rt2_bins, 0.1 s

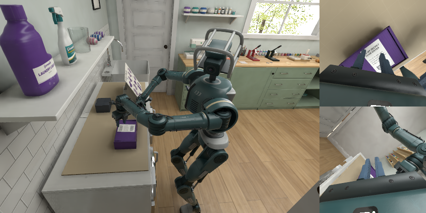R 423 -75 996, -14 99 7, 40 -1 91, 14. L 575 -16 972, 14 -17 -98, -76 -65 0, 40. Base. Camera 415 836 1671, -9 -83 -55, -100 8 4

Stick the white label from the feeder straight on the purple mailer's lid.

0 118 127 132 128 128 128 223 117 126 127 128 128 128 162 128 128 128
